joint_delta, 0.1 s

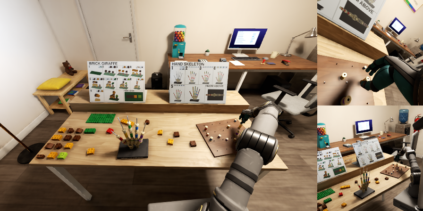R joints 43 51 -10 54 35 46 -33, 532 -409 864, 7 13 -99, 87 -48 0, 25, tips 13 21 104, 20 58 106, 5 58 105. Torso joints 431. Base. Camera 26 151 1415, 78 -6 -62, -7 -100 0

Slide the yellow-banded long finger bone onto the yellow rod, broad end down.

R523617485333493537545501t499499500i500500500m500500500 B500500500
